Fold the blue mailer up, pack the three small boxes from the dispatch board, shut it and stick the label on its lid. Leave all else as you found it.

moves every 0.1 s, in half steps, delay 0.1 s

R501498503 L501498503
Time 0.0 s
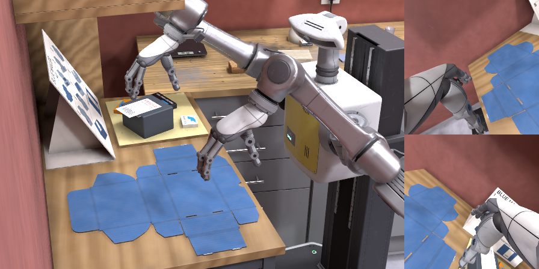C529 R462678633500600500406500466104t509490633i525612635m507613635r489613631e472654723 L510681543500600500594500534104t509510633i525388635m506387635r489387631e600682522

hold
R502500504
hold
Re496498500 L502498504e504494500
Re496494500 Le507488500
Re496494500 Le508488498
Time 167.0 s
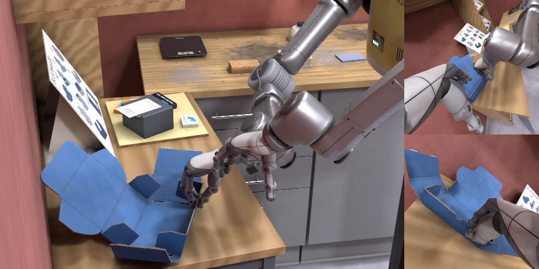C529 R491718563486599501401486505000t517544634i523558636m506557635r488555631e541677649 L518680525493600505578509439104t509510633i524388635m507387635r489387632e607579489

R521498550499488497500t504534482
R524498552501488498500t504534482
R524498552501488498500t504534482
R522500551501488498500t503534482
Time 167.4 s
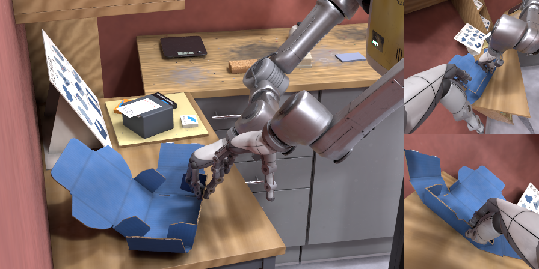C529 R496718573487599500401487495000t518544634i523558636m506556635r489554631e539683662 L519680525493600505578509439104t509510633i524388635m507387635r489387632e607579489

R521500550501490498500t503534483
R522498553501490498500t503534483e494508558
R523500554501488498500t503534482
R522500553499488497500t503534482
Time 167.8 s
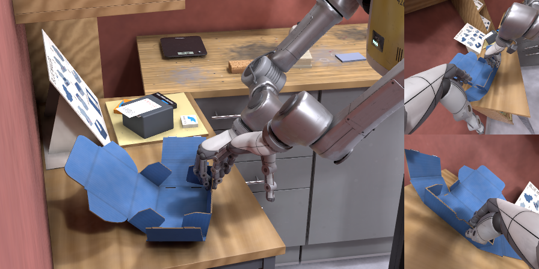C529 R501718585488599498402488485000t517544634i523558636m506556635r489554631e538685676 L518680525493600505578509439104t509510633i524388635m507387635r489387632e607579489

R522500551500488496500t503534482
R522498548502488496500t503534482
R518498542501490498500t503534483
R513500534501492498500t502534483
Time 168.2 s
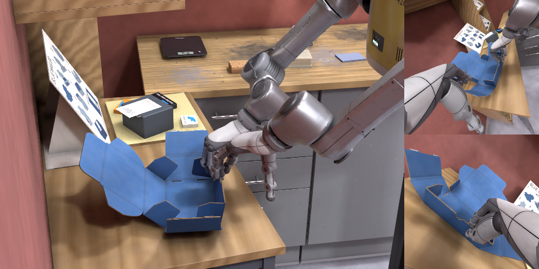C529 R505718594489599498403489477000t518544634i523558636m506556635r489554631e539687688 L519680525493600505578509439104t509510633i524388635m507387635r489387632e607579489

R507504520t502534483m500493497
R502506508t502534483
Rt502534483r500496498
Rt502534483
Rt502534483
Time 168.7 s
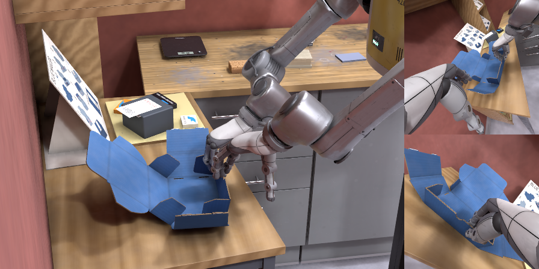C529 R506718596490599498403490476000t517544634i523558636m506556635r489554631e540687691 L519680525493600505578509439104t509510633i524388635m507387635r489387632e607579489

Rt502534483
Rt502534483
R501500503t502534483
R501498503t501534483
R502496501500494500500t501534483e491490504
R503496499500488500500t501534483m500494497
R502498501500486500500t501534483
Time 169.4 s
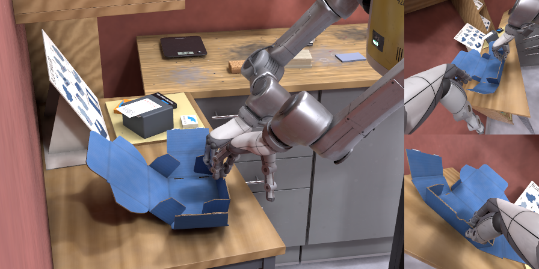C529 R506718596490599497405490471000t518544634i523559636m506556635r489553631e539686692 L518680525493600505578509439104t509510633i524388635m507387635r489387632e607579489

R500498500498486499500t501534483
R501498498498486499500t501534483i497478490r500498499
R503500499500488500500t501534483
R502504501500492500500t501534483
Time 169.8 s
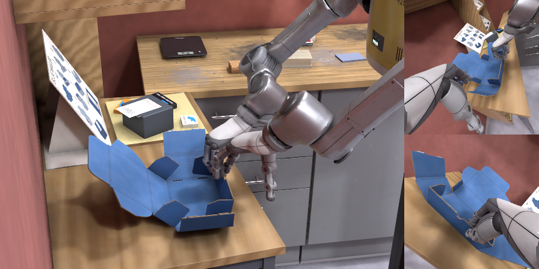C529 R506718595490599496408489462000t517544634i527557635m506556635r489555631e537685694 L519680525493600505578509439104t509510633i524388635m507387635r489387632e607579489

R501508503t501534483i495481491
R501512503t501534483i494483492r500495498
R501516503t501535482i497481491
Rt500534482i502479489
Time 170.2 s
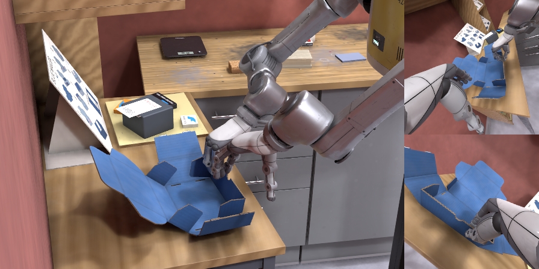C529 R506718595490599496409489461000t517544634i519557635m506557635r489555631e538685695 L519680525493600505578509439104t509510633i524388635m507387635r489387632e607579489

R498516504t500534483i501479490
R499516502t504534483i498480491m500492496
Rt504535483i496481491m500492496
Rt504535483
Rt504535483 L495500502499500502500
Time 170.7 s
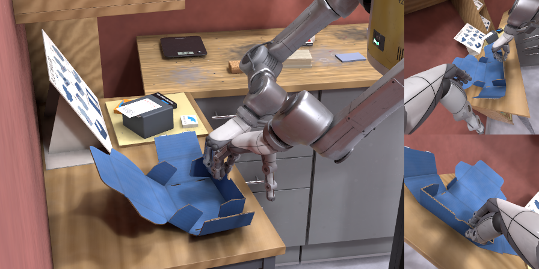C529 R506719595490599496409489461000t517543634i526556635m506556634r489555631e538685695 L519680525493600505578509439104t509510633i524388635m507387635r489387632e607579489

Rt504535482 L482500504497500505500
Rt504535482 L464500503493500508500
Rt504535482 L447500505492500511500
Rt504535482 L432502509490498515500
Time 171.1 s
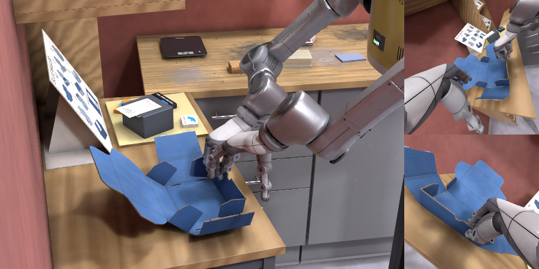C529 R506719595490599496408489461000t517543634i526556635m506556634r489555631e538685695 L513680525489599502578510438104t509510633i524388635m507387635r489387632e604582489

Rt504535482 L422504510489496517500
Rt504535482 L417508510488494518500
Rt504535482 L416512512487492516500e461564501
Rt504535482 L421520512487490511500e463576501
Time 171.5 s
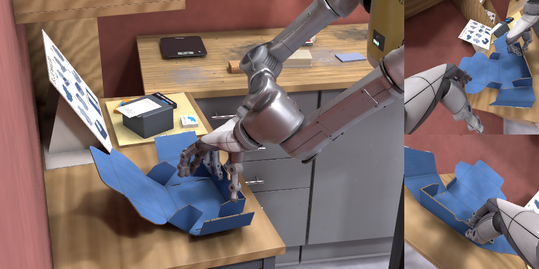C529 R506719595490599496408489461000t517543634i527556635m506556634r489555631e538685695 L495682526477597493579514440104t509510633i524388635m507387635r489387632e595592490

Rt504535482 L436532513486490504500e465588502
Rt504535482 L446534512487490500500e469598503
Rt504535482 L461540513488494493500e471600507
Rt504535482 L478542520489502487500e473600513
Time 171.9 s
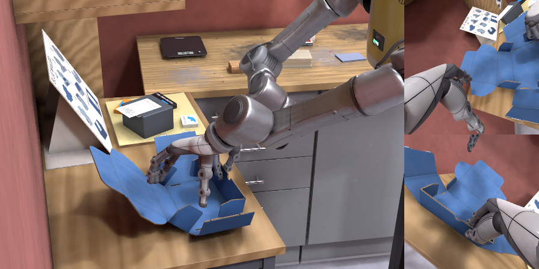C529 R506719595490599496408489461000t517543634i527556635m506556634r489555631e538685695 L481690529479596483582508444104t509510633i524388635m507387635r489387632e587611491

Rt504535482 L492536527491514484500e481594515
Rt504535482 L506530535493524480500e481582519
Rt504535482 L514520542496532482500e482568520
Rt504535482 L518512546501538485500e485556519
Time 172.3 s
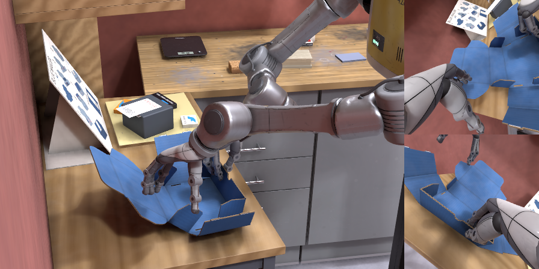C529 R506719595490599496408489461000t517543634i527556635m506556634r489555631e538685695 L482697536489597480572494431104t509510633i524388635m507387635r489387632e584628494

Rt504535482 L523506546505540487500e488550518
Rt504535482 L522500544507540490500e490548519
Rt504535482 L521498541510536494500e490540518
Rt504535482 L518496535511530497500e492530514
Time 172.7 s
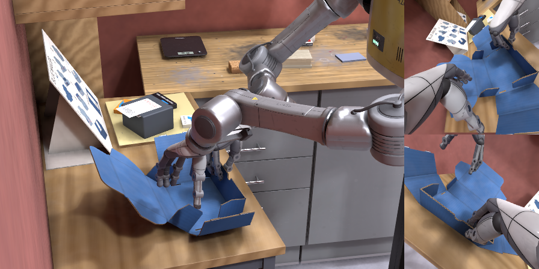C529 R506719595490599496408489461000t517543634i527556635m506556634r489555631e538685695 L486698544491599487551494414104t509510633i524388635m507387635r489387632e582638498

Rt504535482 L513494526508524498500e493522512
Rt504535482 L510496519506516497500e494516511
Rt504535482 L506496510505508498500
Rt504535482
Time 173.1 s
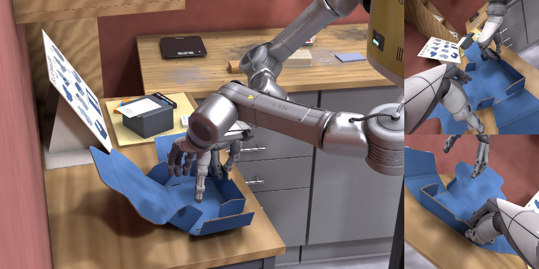C529 R506719595490599496408489461000t517543634i527556635m506556634r489555631e538685695 L489697550491599495537498407104t509510633i524388635m507387635r489387632e582641499

Rt504535482 L500500500500500500500
Rt504535482
Rt504535482
Rt504535482 Lt500498501i500502501m500502501r500502500
Rt504535482 L500502500
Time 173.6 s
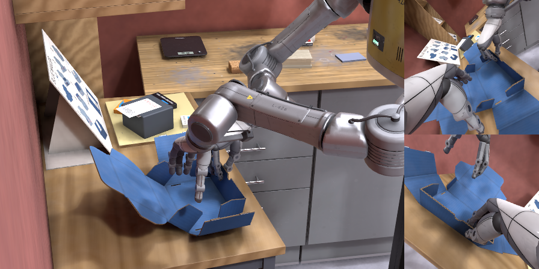C529 R506719595490599496408489461000t517543634i527556635m506556634r489555631e538685695 L489697550491599495537499407104t509510633i524388635m507388635r489388632e582641499

Rt504535482 L499504502t501496501i500505501m500503500
Rt504535482 L499506502t500498501i500501501m500499500r500503500
Rt504535482 L500506500t500491502i500504501m500501500r500505500
Rt504535482 L500506500t500501500i500501500m500502500r499501500
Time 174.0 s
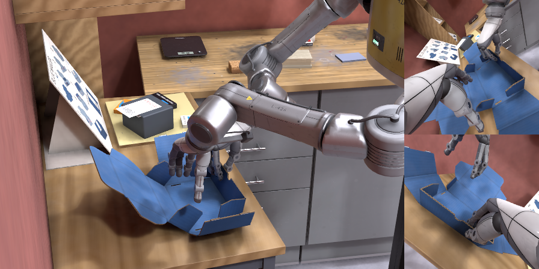C529 R506719595490599496408489461000t517543634i527556635m506556634r489555631e538685695 L489698550491599495537499407098t510504635i524392636m507389636r489392632e582642499

Rt504535482 L499506502t500500499i500504500m500504500r499502500
Rt504535482 L499506502t500500499m500504500r500504500
Rt504535482 L501504503i501502499m500504499
Rt504535482 L501504503t501497500i501503500m500504500r500504500
